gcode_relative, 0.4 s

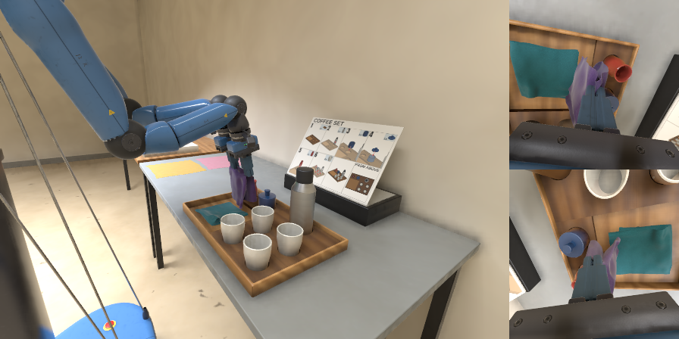R 584 -169 976, 23 0 -97, -97 -1 -23, 2. L 583 -68 976, 24 0 -97, 97 0 24, 2. Base. Camera 168 -848 1233, 52 80 -30, 84 -54 2

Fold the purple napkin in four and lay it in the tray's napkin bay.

T1 G91 G1 X2.6 Y-1.1 Z-1.5 A-0.1 B-0.2 C0.0 S0.0
T2 G91 G1 X1.6 Y-0.9 Z-0.9 A0.0 B-0.2 C0.0 S4.4
